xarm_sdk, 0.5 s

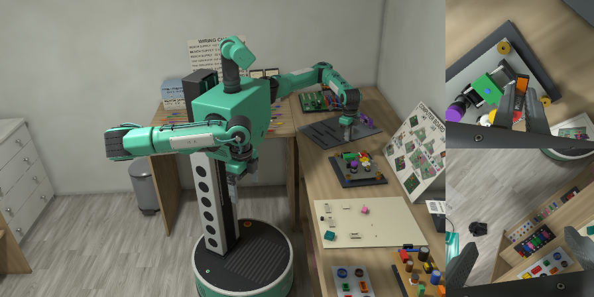R 382 -454 358, 0 0 -100, 0 100 0, 110. L 451 347 137, 1 -1 -100, 18 98 0, 14. Base. Camera 932 -1243 1085, -53 68 -51, 82 56 -11
right.set_servo_cartesian([382.5, -453.8, 358.3, 179.9, -0.1, 179.9])
right.set_gripper_position(850)
left.set_servo_cartesian([450.8, 347.2, 136.7, -179.7, 0.4, 169.5])
left.set_gripper_position(105)
base.move(0.0, 0.0, 0.0)

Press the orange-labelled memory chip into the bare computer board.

right.set_servo_cartesian([382.2, -453.5, 358.5, 179.9, -0.1, 179.9])
left.set_servo_cartesian([357.7, 470.9, 132.2, -179.6, 0.2, 154.6])
left.set_gripper_position(0)
